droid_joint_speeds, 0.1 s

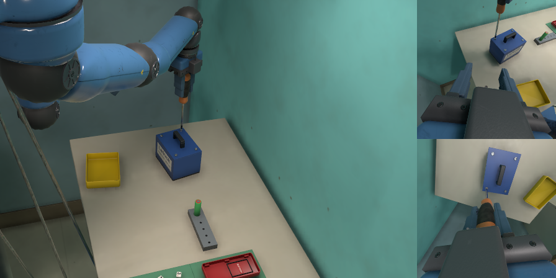R joints -51 56 35 0 -91 110, 486 280 246, 0 0 -100, -86 -50 0, 30. L joints 76 -12 113 58 -107 -95, 314 403 209, 74 -38 -56, -51 -86 -10, 55. Torso joints 808. Base. Camera 67 -898 1076, 31 71 -63, 94 -34 9

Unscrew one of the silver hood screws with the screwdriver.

[0.00, -0.02, -0.01, 0.01, 0.04, -1.06, 1.00, -0.01, 0.00, 0.00, 0.00, 0.01, 0.00, 0.42, 0.000, 0.000, 0.000, 0.00]
